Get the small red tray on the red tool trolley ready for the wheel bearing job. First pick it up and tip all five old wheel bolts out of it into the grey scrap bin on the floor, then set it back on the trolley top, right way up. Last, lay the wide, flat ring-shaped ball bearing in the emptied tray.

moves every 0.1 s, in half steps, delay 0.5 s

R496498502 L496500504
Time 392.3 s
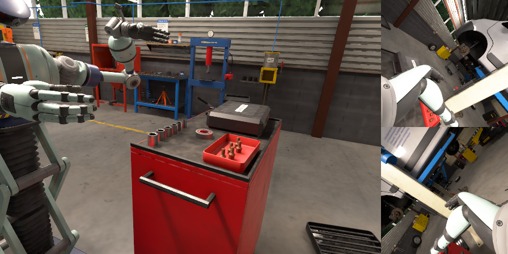C518 R446519359581502558558505419096t515488623i521606624m504606625r487607622e348587345 L462477487557512419419490442096t515512623i521394624m504394625r487393622e413534562

hold
L500500502
L504502498502502500500
L508504494504504500500e512506490
L514506490504504500500
L520508486506506498500
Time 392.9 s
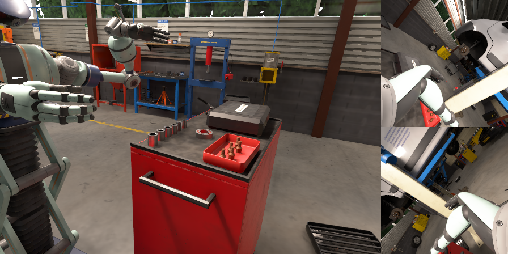C518 R445519359581502558558505419096t515488623i521606624m504606625r487607622e348587345 L462477487557512419419490442096t515512623i521394624m504394625r487393622e413534563

L524510485508506498500
L530514481510508500500
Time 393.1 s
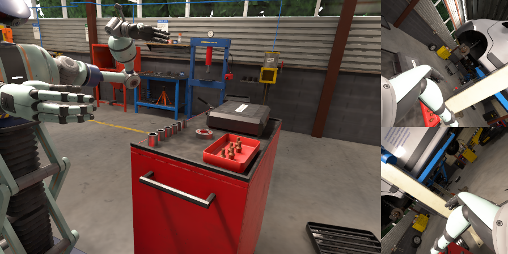C518 R445518359581502558558505419096t515488623i521606624m504606625r487607622e348587345 L463477486557512419419490442096t515512623i521394624m504394625r487393622e413533563

L535516477510508498500
L539520471512508498500e529508473
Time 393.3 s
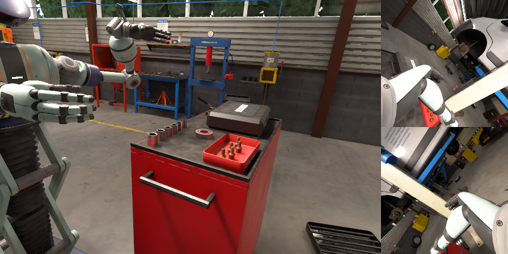C518 R445518359581502558558505419096t515488623i521606624m504606625r487607622e348587345 L464478485556514418418491443096t515512623i521394624m504394625r487393622e413534562

L543522467514510496500e529504471
L545526463516510496500e529504473
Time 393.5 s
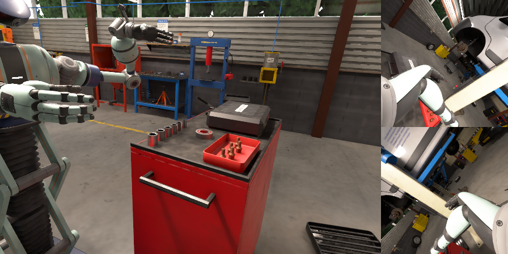C518 R445518359581502558558505419096t515488623i521606624m504606625r487607622e348587345 L468479483554516417417493445096t515512623i521394624m504394625r487393622e414534561

L547532459518510496500e533510469
L547536457520512494500e535510463
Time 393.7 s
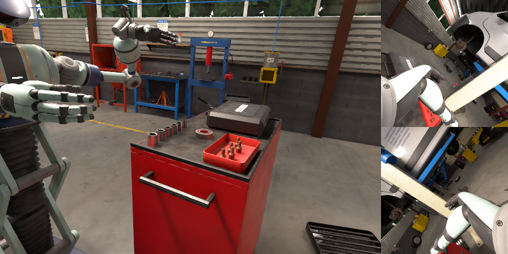C518 R445518359581502558558505419096t515488623i521606624m504606625r487607622e348587345 L470480481552519417416495447096t515512623i521394624m504394625r487393622e415533561

L549540455522512493500e535512463
L551546453524512493500e535504461
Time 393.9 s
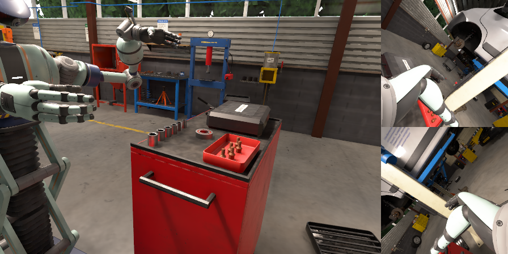C518 R445518359581502558558505419096t515488623i521606624m504606625r487607622e348587345 L475483477549523416414498449096t515512623i521394624m504394625r487393622e416533560

L551552451526512491500e535504461
L549554451526512489500e535502457
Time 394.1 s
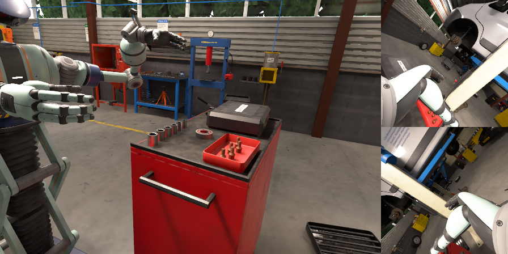C518 R445518359581502558558505419096t515488623i521606624m504606625r487607622e348587345 L480486473546528416412502452096t515512623i521394624m504394625r487393622e418533558

L547560451528512489500e535502457
L545560453530512489500e535500455
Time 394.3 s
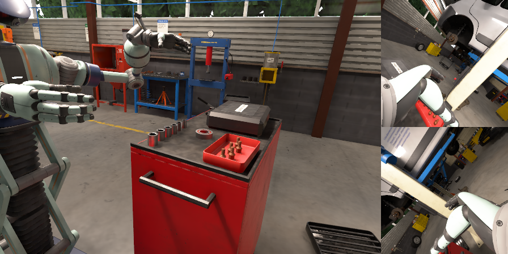C518 R445518359581502558558505419096t515488623i521606624m504606625r487607622e348587345 L486490468543533416410508457096t515512623i521394624m504394625r487393622e420533556

L545566455532512487500e533496457
L543568457534512485500e531494459
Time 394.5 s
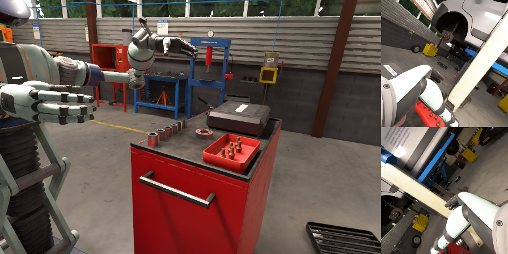C518 R446519359581502558558505419096t515488623i521606624m504606625r487607622e348587345 L492496462540540418408514462096t515512623i521394624m504394625r487393622e422532554

L541568465536512485500e529494461
L539568471536512483500e529492459
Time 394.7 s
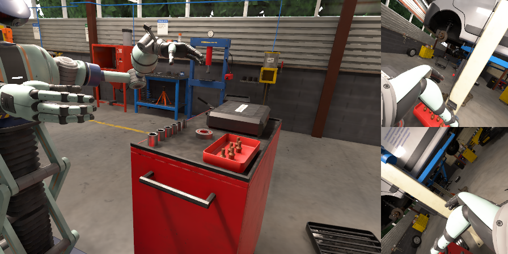C518 R445518359581502558558505419096t515488623i521606624m504606625r487607622e348587345 L498502457538547420408521468096t515512623i521394624m504394625r487393622e424532552

L535566477536512483500e527488461
L532564481536512483500e527488459
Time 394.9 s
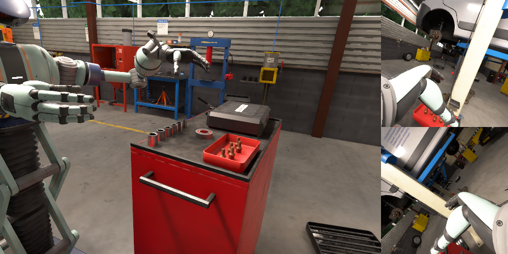C518 R445518359581502558558505419096t515488623i521606624m504606625r487607622e348587345 L503509452537555425407528475096t515512623i521394624m504394625r487393622e427531549

L530562487536512483500e525490461
L530560495534512483500e523488463
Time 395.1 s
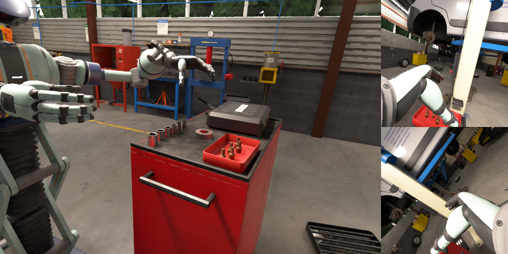C518 R446519359581502558558505419096t515488623i521606624m504606625r487607622e347587345 L508517448537562431408536484096t515512623i521394624m504394625r487393622e429530546

L528556499534512485500e521488464
L526550505532510485500e521486464
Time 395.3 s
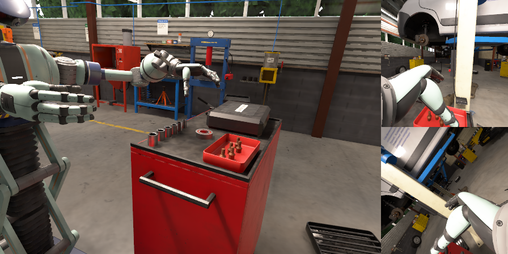C518 R446518359581502558558505419096t515488623i521606624m504606625r487607622e348587345 L514527444538571440411545496096t515512623i521394624m504394625r487393622e431527543

L522546509530510485500e519492466
L520540510530510487500e519490466
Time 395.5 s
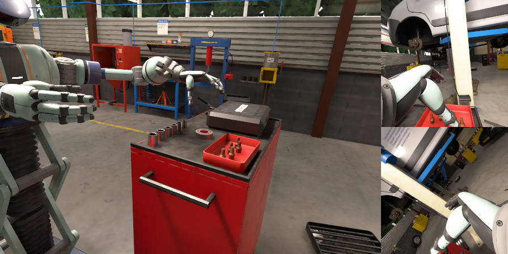C518 R445518359581502558558505419096t515488623i521606624m504606625r487607622e348587345 L517532443539575446413549504096t515512623i521394624m504394625r487393622e432527542

L518534510528508489500e521490464
L518530512524508489500e519492466
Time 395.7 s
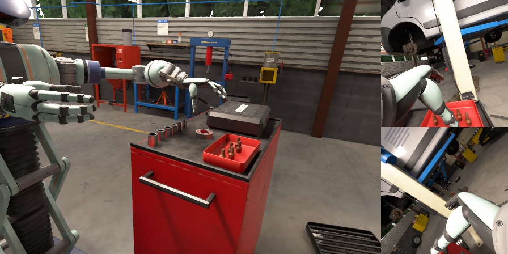C518 R446518359581502558558505419096t515488623i521606624m504606625r487607622e348587345 L521541443542580457417553517096t515512623i521394624m504394625r487393622e434524539

Re506496502 L514526514520508490500e515492468
L510518512516506492500e515494470
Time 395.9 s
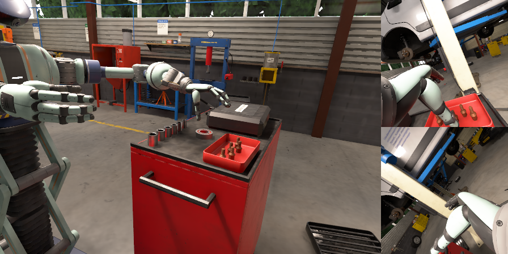C518 R445519359581502558558505419096t515488623i521606624m504606625r487607622e348587345 L524545444545581463420555524096t515512623i521394624m504394625r487393622e434523538

L508516512514504492500e515498470
L504510508512504494500e515496470
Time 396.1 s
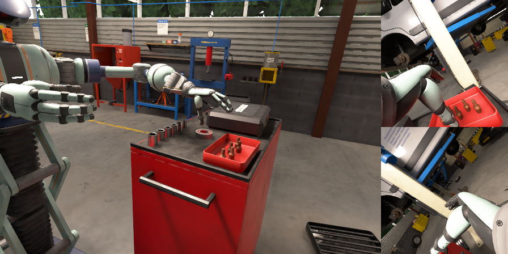C518 R446518359581502558558505419096t515488623i521606624m504606625r487607622e348587345 L526549445547583470424555533096t515512623i521394624m504394625r487393622e435522537

L502504506e513498474
L498502504502500500500e511500476
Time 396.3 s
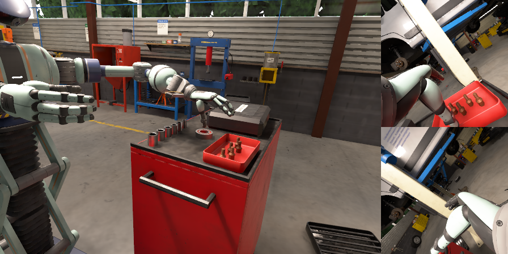C518 R446518359581502558558505419096t515488623i521606624m504606625r487607622e347587345 L529553447550583477428555542096t515512623i521394624m504394625r487393622e436520536

hold
hold
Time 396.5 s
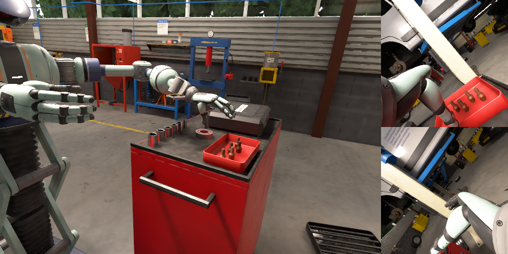C518 R445519359581502558558505419096t515488623i521606624m504606625r487607622e347587345 L530555448552583481430555546096t515512623i521394624m504394625r487393622e436519536

hold
hold
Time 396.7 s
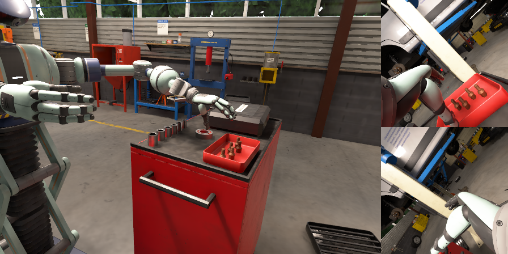C518 R446518359581502558558505419096t515488623i521606624m504606625r487607622e348587345 L531555449553583483431554548096t515512623i521394624m504394625r487393622e436519535

hold
hold
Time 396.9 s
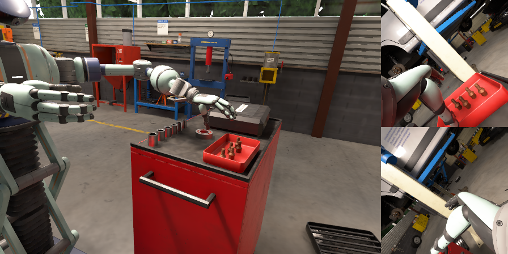C518 R445519359581502558558505419096t515488623i521606624m504606625r487607622e348588345 L531556449553583483431554548096t515512623i521394624m504394625r487393622e436519535

L494498502
hold
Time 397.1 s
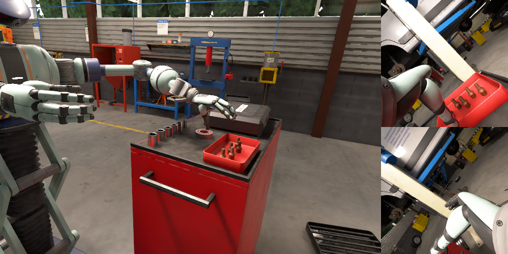C518 R445518359581502558558505419096t515488623i521606624m504606625r487607622e348587345 L531556449553583483431554548096t515512623i521394624m504394625r487393622e436519535

L494498502
hold
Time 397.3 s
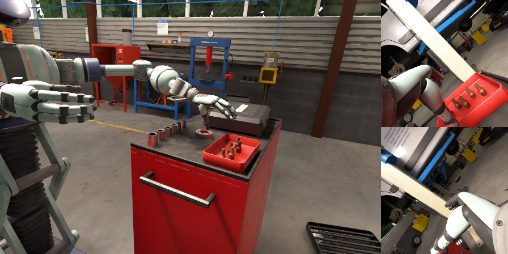C518 R445518359581502558558505419096t515488623i521606624m504606625r487607622e348587345 L531556449553583483431554548096t515512623i521394624m504394625r487393622e436519535

hold
L496506502t500499500i500501500m500501500r500502500
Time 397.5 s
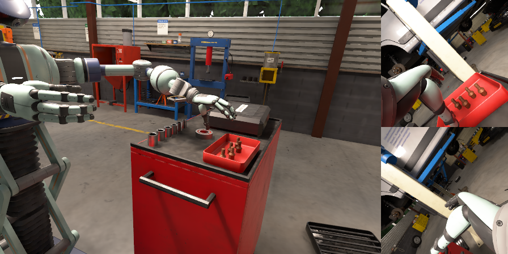C518 R445518359581502558558505419096t515488623i521606624m504606625r487607622e348587345 L531556449553583483431554548096t515512623i521394624m504394625r487393622e436519535

L496512500t500496501i500504501m500505500r500505500
L494522500t500492501i500507501m500508500r500508500
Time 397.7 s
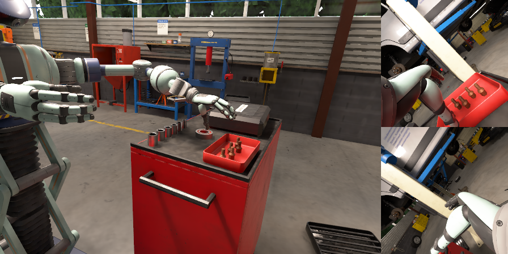C518 R445518359581502558558505419096t515488623i521606624m504606625r487607622e348587345 L531556449553583483431554548096t515512623i521394624m504394625r487393622e436519536

L494532500500498500500t500490501i500510501m500510500r500510500
L494538502t500489500i500511500m500511500r500510500
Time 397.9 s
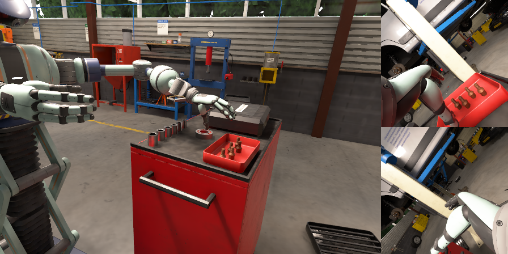C518 R445518359581502558558505419096t515488623i521606624m504606625r487607622e348587345 L531555449553583483431554548096t515512623i521394624m504394625r487393622e436519536

L494538500t500490500i500510500m500511500r500511500
L494538502500498500500t500489500i500510500m500511500r500511500
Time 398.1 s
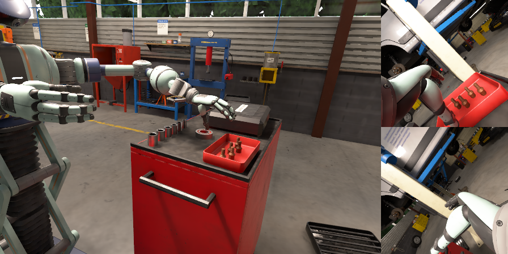C518 R445518359581502558558505419096t515488623i521606624m504606625r487607622e348587345 L531557449553583483431554548096t515510623i521396625m504395625r488396622e436519536

L494536502t500489500i500510500m500511500r500511500
L494534502t500489500i500511500m500511500r500511500
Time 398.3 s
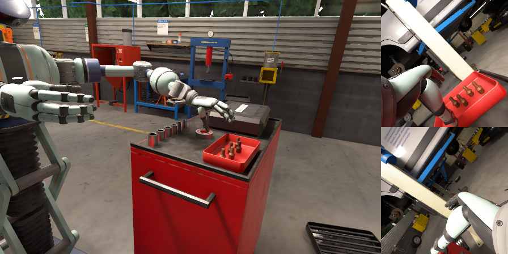C518 R445518359581502558558505419096t515488623i521606624m504606625r487607622e348587345 L530559449553583483431554548091t515506624i521400625m504400625r488400622e436520536

L494532500t500489500i500511500m500511500r500511500
L494532500t500490500i500511500m500511500r500511500e513518470
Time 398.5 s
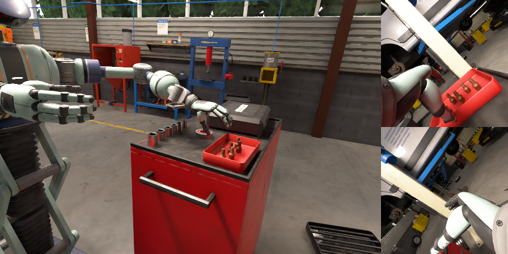C518 R445518359581502558558505419096t515488623i521606624m504606625r487607622e348587345 L530563449553583484430554547076t515499624i521408625m504407625r488407622e436523535

L496530502t500491500i500505500m500505500r500505500
L496528502t500498500i500505500m500505500r500505500
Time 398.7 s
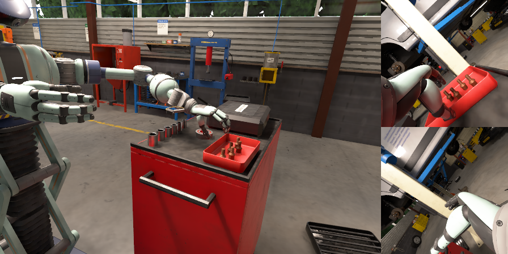C518 R445518359581502558558505419096t515488623i521606624m504606625r487607622e348587345 L530567449553583484430554547064t515493624i521414626m504414625r488414622e436525535

L496526500t500497500i500505500m500505500r500505500
L496518500t500495500i500506500m500509500r500508500
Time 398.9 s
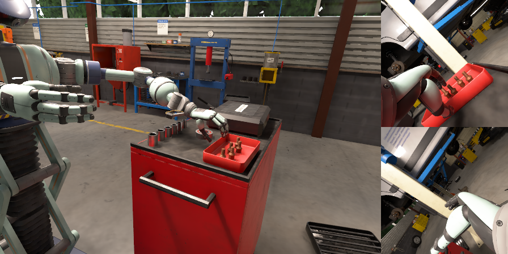C518 R445518359581502558558505419096t515488623i521606624m504606625r487607622e348587345 L530571449553583484430554547050t515486624i521421626m504421625r488421622e436528535

L496512502t500491500i500506500m500505500r500505500
Lt500497500i500506500m500505500r500505500
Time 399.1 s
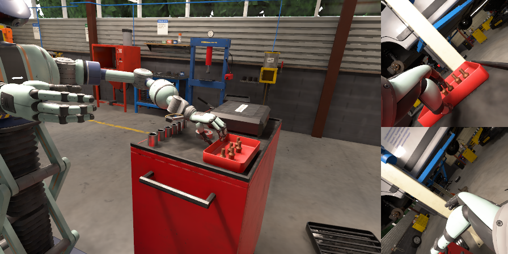C518 R445518359581502558558505419096t515488623i521606624m504606625r487607622e348587345 L530575449553583484430554547037t515480624i521428626m504428625r488428622e436529534

Lt500498501m500503500r500503500
Lt500501500i500502499m500501499
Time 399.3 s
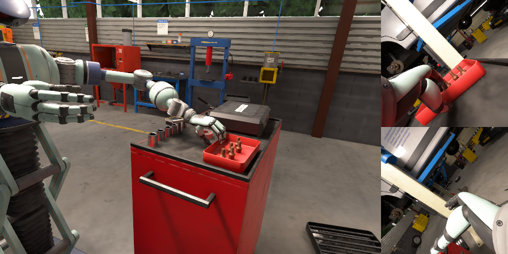C518 R445518359581502558558505419096t515488623i521606624m504606625r487607622e348587345 L530577449553583484430554547033t515478624i521430626m504430625r488429622e436531534

Lt501492498i500506498m500503499r500506500
Lt502480493i499513496m500507498r500506500
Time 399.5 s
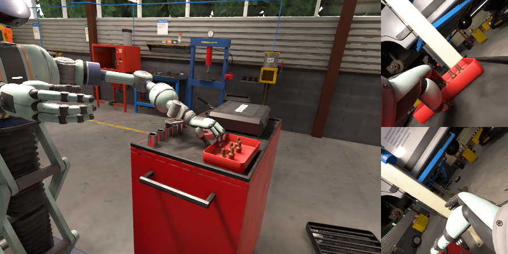C518 R445518359581502558558505419096t515488623i521606624m504606625r487607622e348587345 L530579449553583484430554547023t515473624i521434626m504435625r488434622e436532534

Lt504470486i499518493m500510496
Li499515494r500503500
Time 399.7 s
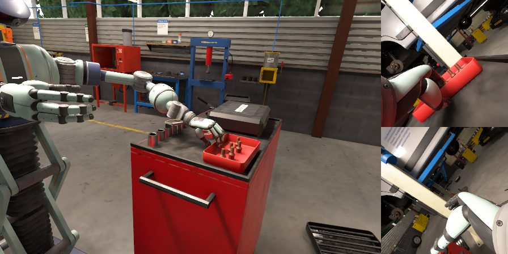C518 R445518359581502558558505419096t515488623i521606624m504606625r487607622e348587345 L529579449553583484430554547016t515468624i521437626m504437625r488437622e436533534

Lt503476488i500515493m500506497r501506497
Li500516493r501507497
